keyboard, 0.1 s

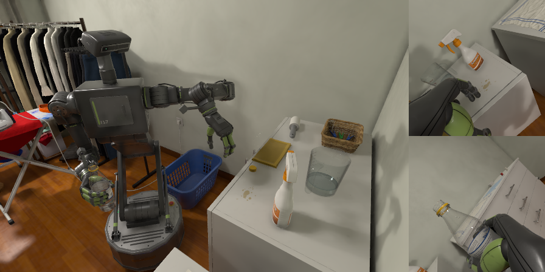R -360 518 548, 97 0 -26, -26 -7 -96, 25, tips 15 26 123, 20 71 124, 4 63 124, -12 64 121, -28 70 109. L 42 430 655, 0 100 1, -73 -1 69, 60, tips 15 -9 124, 24 -85 126, 7 -85 125, -10 -40 66, -21 -39 59. Camera 562, -1 49 87, 100 3 0

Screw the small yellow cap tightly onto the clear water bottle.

R> x15 L> d23 f4 w5 q1 x1
